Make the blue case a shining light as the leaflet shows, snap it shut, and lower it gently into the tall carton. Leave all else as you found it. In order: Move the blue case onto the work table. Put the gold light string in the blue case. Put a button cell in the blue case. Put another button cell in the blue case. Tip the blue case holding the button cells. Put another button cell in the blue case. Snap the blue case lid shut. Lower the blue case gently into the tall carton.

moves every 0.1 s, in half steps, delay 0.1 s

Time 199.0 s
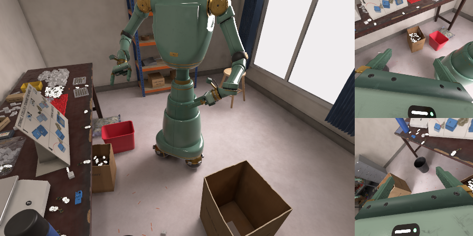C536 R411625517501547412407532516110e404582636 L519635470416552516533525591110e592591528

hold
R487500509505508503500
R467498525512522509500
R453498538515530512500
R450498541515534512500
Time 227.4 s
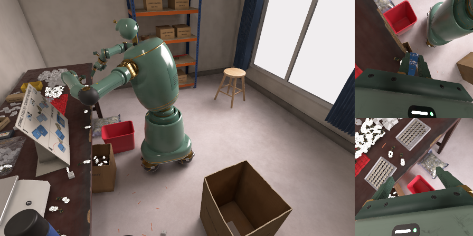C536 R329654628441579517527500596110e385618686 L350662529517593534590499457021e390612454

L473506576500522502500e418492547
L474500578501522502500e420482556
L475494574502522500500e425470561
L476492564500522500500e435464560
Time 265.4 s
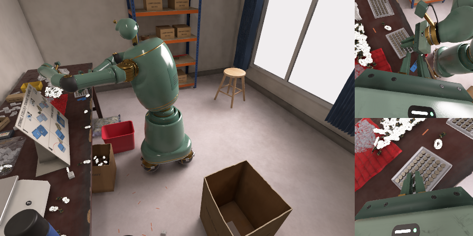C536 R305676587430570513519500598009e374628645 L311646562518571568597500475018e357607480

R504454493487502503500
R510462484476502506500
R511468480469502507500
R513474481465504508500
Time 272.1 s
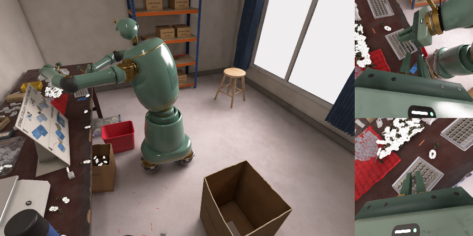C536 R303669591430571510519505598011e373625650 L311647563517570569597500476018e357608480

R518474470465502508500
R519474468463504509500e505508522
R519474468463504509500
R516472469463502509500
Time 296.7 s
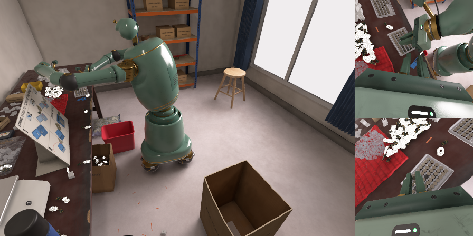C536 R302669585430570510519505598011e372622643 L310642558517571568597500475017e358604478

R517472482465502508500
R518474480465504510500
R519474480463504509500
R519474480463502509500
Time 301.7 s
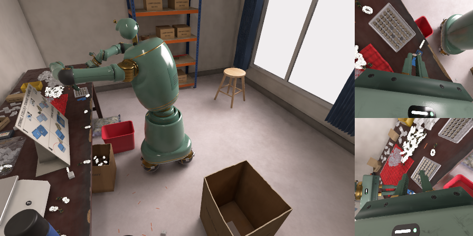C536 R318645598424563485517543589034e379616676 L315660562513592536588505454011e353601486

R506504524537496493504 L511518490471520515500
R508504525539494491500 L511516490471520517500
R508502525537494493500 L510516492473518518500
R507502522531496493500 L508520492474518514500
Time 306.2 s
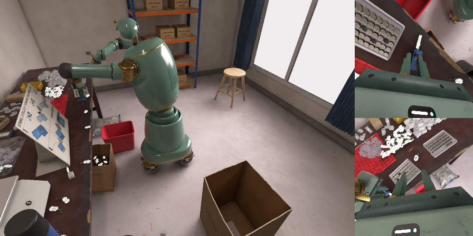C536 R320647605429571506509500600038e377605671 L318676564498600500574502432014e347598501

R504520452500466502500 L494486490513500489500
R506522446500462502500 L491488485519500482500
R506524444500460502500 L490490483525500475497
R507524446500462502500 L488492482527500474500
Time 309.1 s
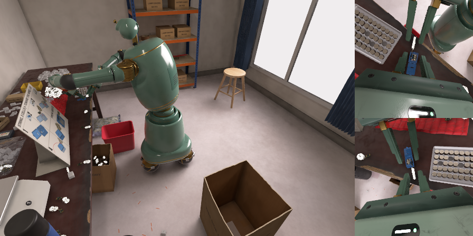C536 R327677573452571448427500568022e378629668 L320676562539582543574500433033e350611492

L502502500
hold
hold
R502498500500502500478 L502498499500500500482
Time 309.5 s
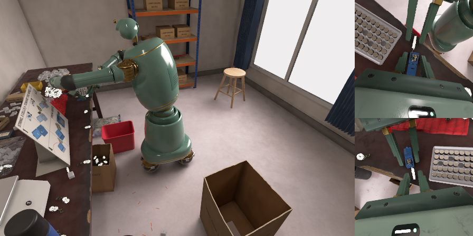C536 R327677573452571448427500568022e378629668 L320677563539582542574500433033e349612492

hold
L500498500
R500500500
hold
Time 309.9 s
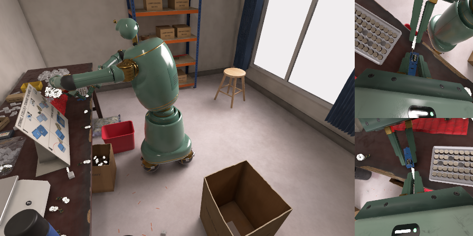C536 R327677573451571448427500569005e378629668 L320677563539582542574500433021e349612492

L502498500500500500493
hold
L502498500500500500504
R500500498
hold
hold
hold
R499502498
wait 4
R499500498
hold
hold
R499502498
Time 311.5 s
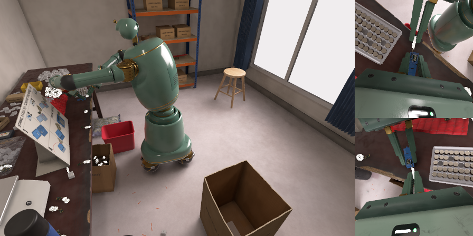C536 R327677572451571448427500569005e378629668 L320677562539582542574500433021e349611492

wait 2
R497502495
R495502495
R494502492
hold
R496502493500500500500
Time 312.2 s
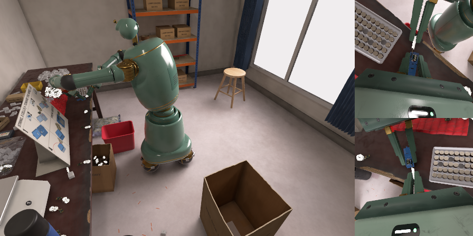C536 R326677572452571448427500568005e378629667 L320677562538583542574500433021e349611492

hold
hold
L507498506
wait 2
R500502498
R503500503
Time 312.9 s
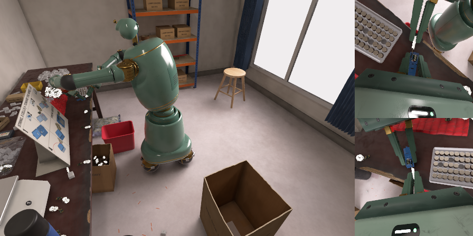C536 R326677572452571449427500568005e378629667 L319677562538583542574500433021e350611492

R505500503
R504500501500500500525 L503498503502500500512
R502500500 L502498500
L502498499500500500500
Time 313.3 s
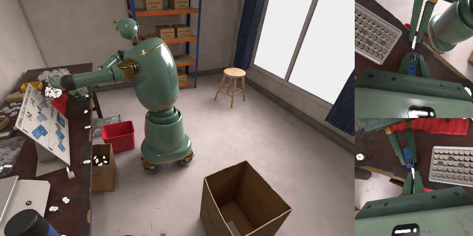C536 R327677573451571448427500568010e378629668 L320677563538582542574500433029e350612492

hold
R500496498500500500506 L500498500
R500490494500500502500 L497488497
R497486487497500503504 L492476490502500499500
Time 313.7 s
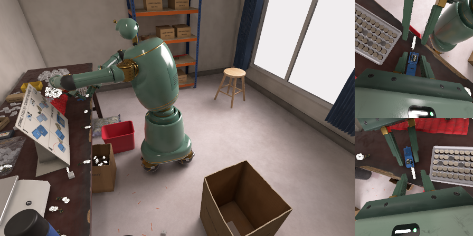C536 R327677573452571448427500568036e378629668 L320677563539582542574500433033e350611492

R496482483497500503500 L481472479505500495500
R496482483497500503500 L471476468511500490474
R497490489 L466484463516500486500
R499496496 L465494460516500486500
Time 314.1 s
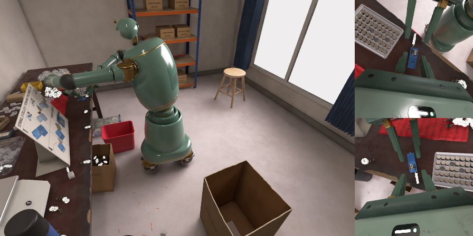C536 R326674569450569447427499568040e377629666 L316672558542579546574500433033e350611492

L472502470511500490500
L482508481505500495500
L491514487
L492514490
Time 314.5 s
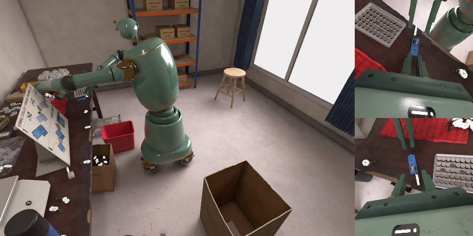C536 R325673569450568447427499568040e377629665 L310672552547571553574501433004e348614496

L496508493
L499504498
hold
hold
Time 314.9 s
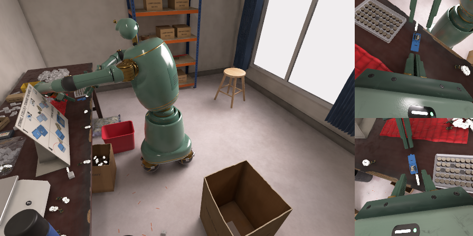C536 R325673569450568447427499568040e377629665 L309674550548570553574500433004e348615497

hold
R492508490495500503494
R483516479492500506500
R481518479495498505500
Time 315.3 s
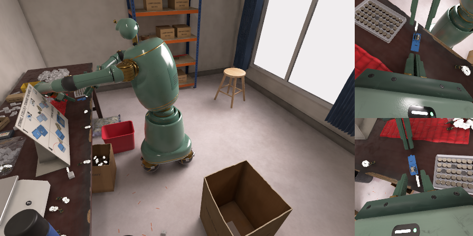C536 R324675567449567445427500568034e377630665 L309674550547571553574500433004e348615497

R486514484497498503500
R490510489
R495506495
R499502498
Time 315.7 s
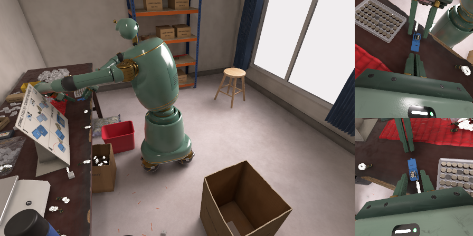C536 R321678564448564444426500568034e377633661 L309674550547571553574500433004e348615497

hold
hold
R502498500500500500482
hold
hold
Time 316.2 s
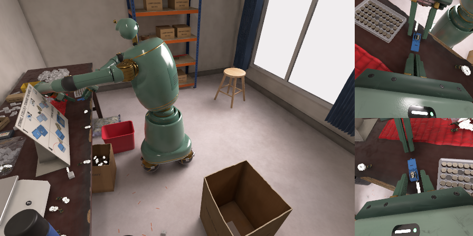C536 R321678564448564444426500568029e377633661 L309674550547571553574500433004e348615497

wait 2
R500498500500500500494
R500496500
R502490500 L502504500
R502484499 L504508501
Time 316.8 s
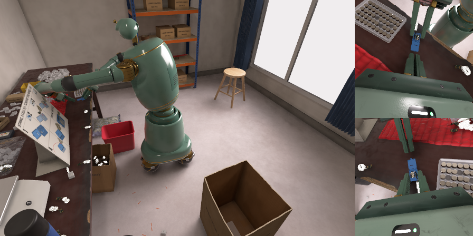C536 R321678564448564444426500568021e377633661 L309674550547571553574500433004e348615497

R502482500 L507508506
R500484500 L510506509
L514500512
L513494514
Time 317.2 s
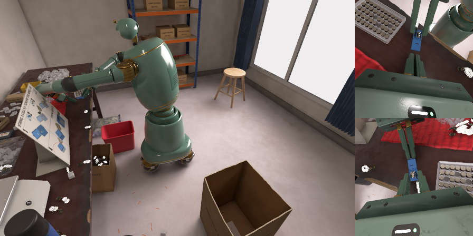C536 R321675564448564444426500568021e376631661 L310676552547571552574500433004e348616497

L510486511
L507480506
R502500500 L505480503
R502502500 L507482506498500500500
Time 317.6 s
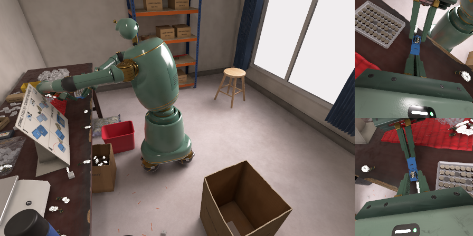C536 R321675564448564444426500568021e376631661 L312673553547571553574500433004e348615495

R502506500 L508486508
R500508500 L510492509500500500500
R500510498 L510496511
R502510499 L512500511
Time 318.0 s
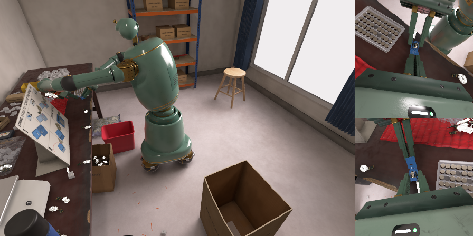C536 R321676564448564444426500568021e377632661 L314671555547571552574500433004e349614494

R502506500 L513502514
R502504500 L515500514
L516498517
L516498517
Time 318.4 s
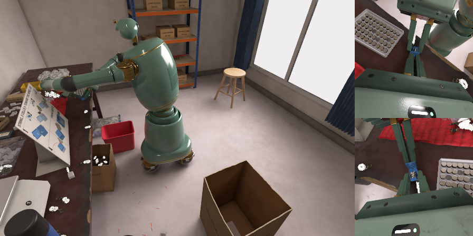C536 R321678564448564444426500568021e377633661 L316672558547571552574500433004e349614493

L515498514
L514496512
L510488511
R500498500500500500517 L508480508e500486498
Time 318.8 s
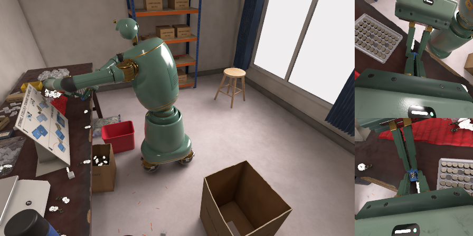C536 R321678564448564444426500568021e377633661 L319671561547571552574500433004e350614492

L510482509e501486496
L510488509e500492498
L507494506
L503498503
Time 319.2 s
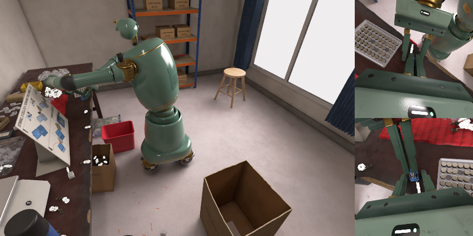C536 R321678564448564444426500568038e377633661 L321668563547571552574500433004e350612492

L505508503
L505516505
L505518505
L505516503
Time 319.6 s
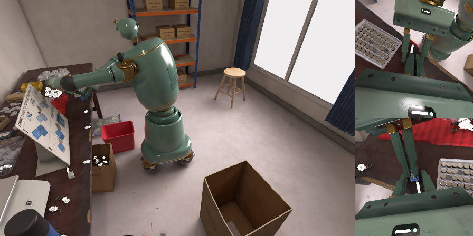C536 R321678564448564444426500568038e377633661 L322670564548571552574500433004e350613492

L504516501
L502514500
L501508502
L502504500
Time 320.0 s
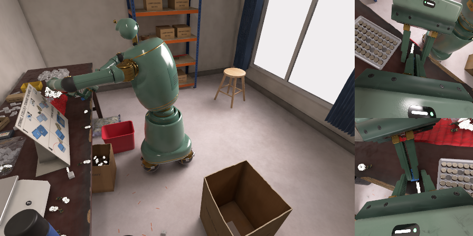C536 R321678564448564444426500568038e377633661 L322674565548571552574500433004e350614492

R503498503 L497492495
R508494508500500500497 L490478489
R516488518 L481458479
R524486529503500497497 L473448468
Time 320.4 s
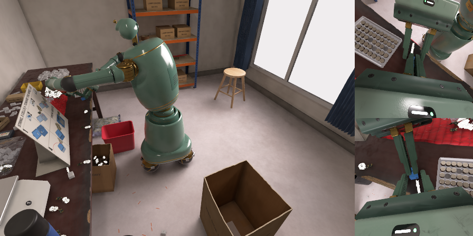C536 R322677565448564444426500568035e377633662 L320671563548571552574500433004e350614492

R527486534505500495500e504486532 L474456471
R524488535508500494500e505484530 L484472482
R521490532508500494500 L494486492
R518490525505500495500
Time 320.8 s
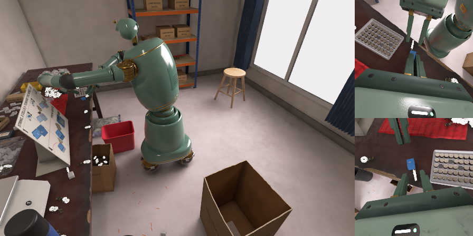C536 R327675573451569447427500568032e378630669 L316663558547571552574500433004e350610492

R511496513503500497500
R503500505502500499497
R500500500500500498497
R502498499500500500500
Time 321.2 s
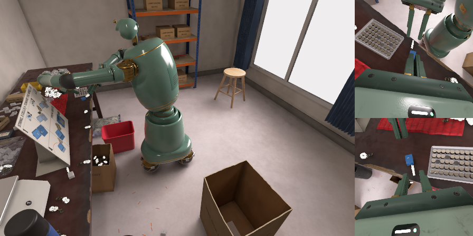C536 R329674575452571448427500568029e379628671 L316663558547571552574500433004e350609492

hold
hold
hold
R494506492500500500493 L509460498500496500500
R487514486500498500500 L522426495500492500500
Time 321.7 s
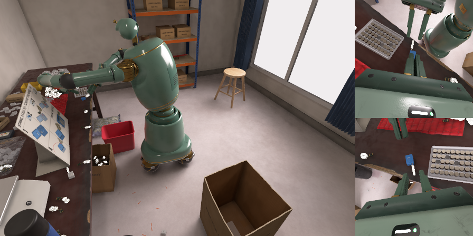C536 R329674575452570448427500568029e379628671 L316663558548571552574500433004e350609492

R489514487 L551432486500480502500
R494510492 L579456483500470500500e570484402
L592468480500464500500
R500500498500500500478 L589472481500464498500
